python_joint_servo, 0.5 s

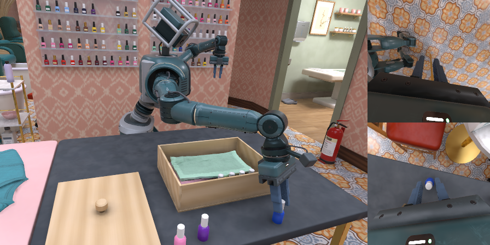R joints 80 84 -72 54 -101 78 15, 396 -748 56, 21 -22 -95, -70 -71 1, 32. L joints 125 65 -94 121 -63 106 -31, 335 264 195, 0 0 -100, 100 0 0, 23. Torso joints 254. Base. Camera 130 -1252 457, 1 93 -36, 100 1 6
right.servo_j([1.395, 1.464, -1.258, 0.951, -1.756, 1.370, 0.258])
right.gripper.move(0.032)
left.servo_j([2.181, 1.133, -1.641, 2.111, -1.093, 1.842, -0.537])
left.gripper.move(0.023)
torso.move(0.254)
base.move(0.000, 0.000, 0.000)

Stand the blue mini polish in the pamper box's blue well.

right.servo_j([1.394, 1.465, -1.259, 0.950, -1.755, 1.369, 0.257])
right.gripper.move(0.024)
